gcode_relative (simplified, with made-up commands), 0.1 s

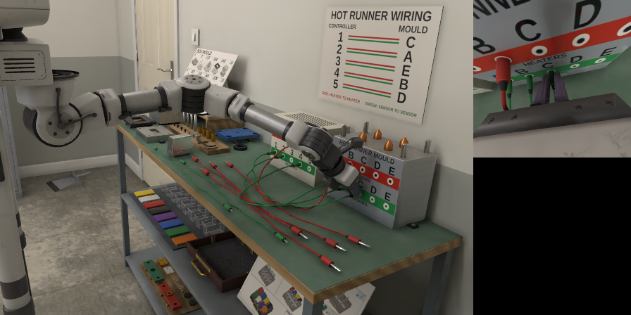R 952 -263 65, 71 2 -70, 1 -100 -2, 11. Base. Camera 147 -995 505, 48 82 -32, 87 -50 3

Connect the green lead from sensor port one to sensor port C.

G91 G1 X0.0 Y0.0 Z0.0 A0.0 B0.0 C0.0 S25.7
